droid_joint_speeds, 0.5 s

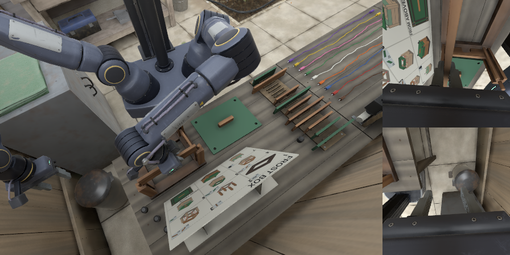R joints 80 21 48 100 -38 59 -26, 340 -500 200, 0 0 -100, 17 -99 0, 56. L joints -24 72 44 66 -59 99 -8, 433 -104 200, -6 34 -94, -99 -16 0, 8. Torso joints 580. Base. Camera 646 -93 777, -46 11 -88, 39 92 -9

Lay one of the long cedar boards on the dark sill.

[0.00, 0.00, 0.00, 0.00, 0.00, 0.00, 0.00, 0.49, 0.01, 0.02, -0.02, 0.01, -0.01, -0.03, 0.01, 1.00, 0.000, 0.000, 0.000, 0.000]
